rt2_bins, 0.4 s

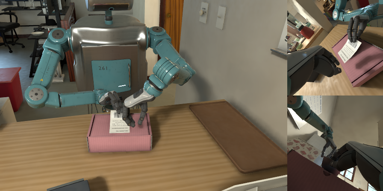R 463 16 106, 88 33 -35, 36 2 93, 0, tips 16 42 123, 23 52 125, 7 51 124. L 585 68 135, 1 4 -100, 10 99 4, 9, tips 15 -35 125, 21 -58 125, 4 -58 126. Base. Camera 1239 -19 593, -87 15 -47, 16 99 1

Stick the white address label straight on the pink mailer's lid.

0 128 128 128 128 128 128 255 128 128 128 128 128 128 128 128 128 98 96 116 128 128 128 234 128 128 128 128 128 128 128 128 128 128 128 128
